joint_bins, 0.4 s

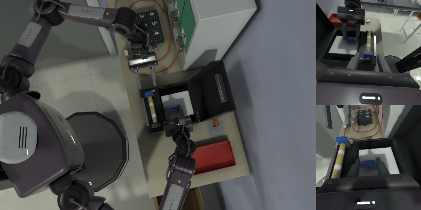R joints 89 70 -98 111 -32 21 -111, 522 -132 73, 28 77 -57, 94 -34 0, 46. L joints 85 39 -79 89 -65 42 -139, 485 7 126, -28 -77 -57, -94 34 0, 50. Torso joints 640. Base. Camera 361 -239 1248, 10 13 -99, 84 -54 1

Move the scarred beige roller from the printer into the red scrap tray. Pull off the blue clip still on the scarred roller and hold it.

128 128 128 128 127 128 128 106 128 128 128 128 128 128 128 115 128 128 128 128
